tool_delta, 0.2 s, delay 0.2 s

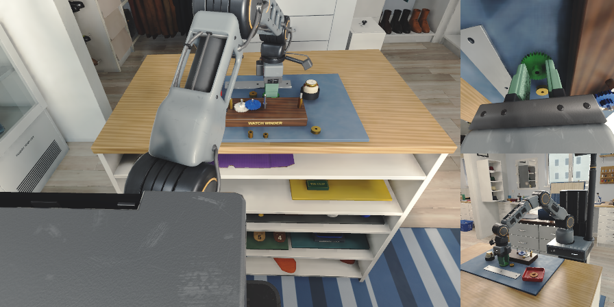R 107 469 786, 0 100 0, -5 0 -100, 28. Base. Camera 503, -3 68 73, 100 5 0

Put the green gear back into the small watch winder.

R500500505500500500472 B500500500
